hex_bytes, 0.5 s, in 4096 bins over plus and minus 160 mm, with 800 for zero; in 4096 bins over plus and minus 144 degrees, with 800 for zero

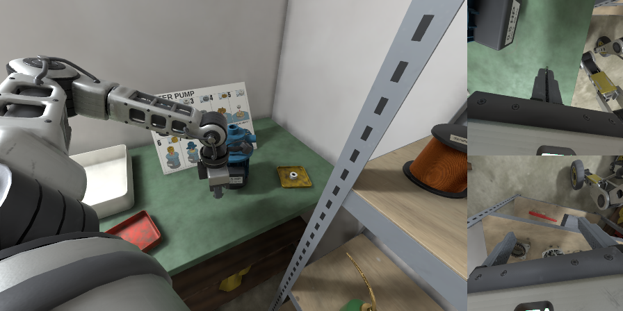R 338 473 -394, 0 100 0, -78 0 63, 110. L -45 413 344, 0 100 0, 22 0 -98, 2. Base. Head 39 39. Camera 520, 0 63 78, 100 0 0

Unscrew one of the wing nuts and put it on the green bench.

8008008008008008000007B2961BDA803801835FFF800800800800800
